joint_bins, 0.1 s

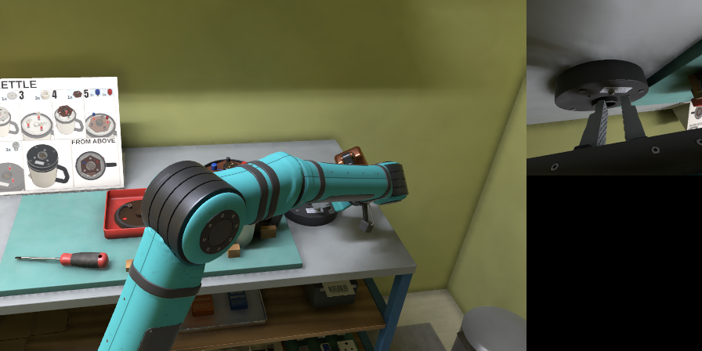R joints 82 22 90 50 76 -108, 334 -758 57, 74 12 -67, -15 99 0, 20. Base. Camera -412 10 811, 67 -51 -54, -57 -82 7

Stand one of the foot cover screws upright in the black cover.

130 129 130 137 132 124 46 128 128 128
